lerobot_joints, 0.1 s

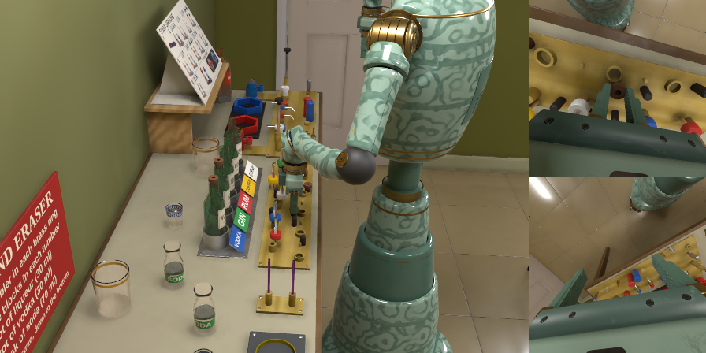R joints -6 126 -26 133 112 -50 45, 255 -417 293, -1 0 -100, -1 100 0, 110. L joints -3 44 -36 113 61 -98 92, 253 270 31, 0 0 -100, -35 94 0, 24. Torso joints 520. Base. Camera -300 1708 1011, 36 -79 -50, -91 -41 1
{"right_j1.pos": -6.1, "right_j2.pos": 125.9, "right_j3.pos": -26.1, "right_j4.pos": 133.4, "right_j5.pos": 112.4, "right_j6.pos": -49.5, "right_j7.pos": 45.4, "right_grip.pos": 100, "left_j1.pos": -3.1, "left_j2.pos": 43.9, "left_j3.pos": -35.8, "left_j4.pos": 113.2, "left_j5.pos": 61.4, "left_j6.pos": -98.3, "left_j7.pos": 92.2, "left_grip.pos": 22, "t1.pos": 520.5, "forward.pos": 0.0, "left.pos": 0.0, "turn_left.pos": 0.0}

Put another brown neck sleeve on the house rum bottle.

{"right_j1.pos": -6.1, "right_j2.pos": 125.9, "right_j3.pos": -26.0, "right_j4.pos": 133.4, "right_j5.pos": 112.4, "right_j6.pos": -49.5, "right_j7.pos": 45.4, "right_grip.pos": 100, "left_j1.pos": -3.1, "left_j2.pos": 43.9, "left_j3.pos": -35.8, "left_j4.pos": 113.1, "left_j5.pos": 61.4, "left_j6.pos": -98.3, "left_j7.pos": 92.2, "left_grip.pos": 19, "t1.pos": 520.5, "forward.pos": -0.1, "left.pos": -0.2, "turn_left.pos": 0.0}
